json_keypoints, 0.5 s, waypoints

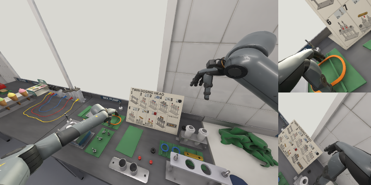R 531 -276 423, 0 0 -100, 100 0 0, 96, tips 17 -13 122, 29 106 123, 6 107 125, -18 107 121. L 676 248 24, 1 0 -100, -95 31 -1, 96, tips 17 12 122, 29 -105 123, 6 -106 125, -13 -40 67. Base. Camera 139 3 658, 83 3 -55, 4 -100 0
{"right": {"points": [530.6, -275.8, 543.3, 472.5, -275.8, 423.3, 588.5, -275.8, 423.3], "thumb": [16.8, -12.7, 121.9], "index": [29.1, 106.0, 123.5], "middle": [5.6, 107.0, 124.6], "ring": [-18.0, 106.8, 121.1]}, "left": {"points": [674.5, 247.8, 143.9, 620.7, 265.8, 23.3, 730.9, 229.6, 24.6], "thumb": [16.7, 11.7, 121.9], "index": [29.0, -104.9, 123.5], "middle": [5.6, -106.3, 124.8], "ring": [-13.1, -39.9, 66.8]}, "base": [0.0, 0.0, 0.000]}

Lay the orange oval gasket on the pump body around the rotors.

{"left": {"points": [674.6, 247.8, 143.9, 630.5, 262.7, 23.4, 721.4, 232.8, 24.4], "thumb": [16.6, 5.2, 124.1], "index": [28.5, -98.9, 125.1], "middle": [5.6, -98.3, 124.8], "ring": [-13.2, -39.8, 66.8]}}
